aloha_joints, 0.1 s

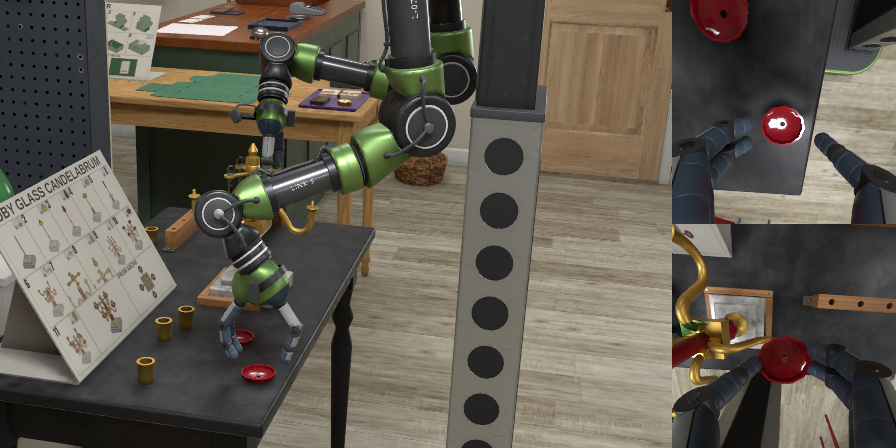R joints -7 -17 117 41 -98 94, 341 -118 948, 2 1 -100, 15 -99 -1, 47, tips 0 -33 145, 12 32 146, -12 32 147. L joints 27 -16 89 -18 -108 -28, 230 333 788, 0 0 -100, -100 1 0, 65, tips 0 41 145, 12 -40 146, -12 -41 147. Torso joints 778. Base. Camera -165 1730 1491, 19 -93 -32, -98 -21 3
[0.472, -0.286, 1.554, -0.316, -1.891, -0.484, 0.51, 0.000, 0.041, 0.145, 0.012, -0.040, 0.146, -0.012, -0.041, 0.147, -0.115, -0.301, 2.042, 0.713, -1.709, 1.645, 0.38, 0.000, -0.033, 0.145, 0.012, 0.032, 0.146, -0.012, 0.032, 0.147, 0.778, 0.000, 0.000, 0.000]

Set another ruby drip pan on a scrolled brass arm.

[0.472, -0.286, 1.554, -0.316, -1.891, -0.484, 0.51, 0.000, 0.042, 0.145, 0.012, -0.041, 0.146, -0.012, -0.041, 0.147, -0.116, -0.303, 2.034, 0.712, -1.701, 1.638, 0.26, 0.000, -0.023, 0.144, 0.012, 0.024, 0.145, -0.012, 0.024, 0.145, 0.778, 0.000, 0.000, 0.000]
